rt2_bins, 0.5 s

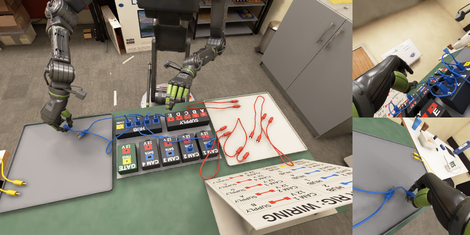R 621 -357 40, 0 1 -100, 87 -49 -1, 0, tips 15 36 125, 16 59 126, 7 45 63, -10 43 56, -22 42 51. L 563 45 149, 78 -20 -60, -55 23 -80, 12, tips 15 -27 124, 15 -66 125, 6 -43 74, -10 -41 66, -21 -39 59. Base. Camera 937 68 625, -57 1 -82, -6 100 5

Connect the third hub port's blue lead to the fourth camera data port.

0 128 127 128 127 128 197 255 128 128 128 128 128 128 128 128 128 128 128 128 128 128 128 128 128 128 128 128 128 222 128 128 128 128 128 128 128 128 128 128 128 128 128 128 128 128 128 128
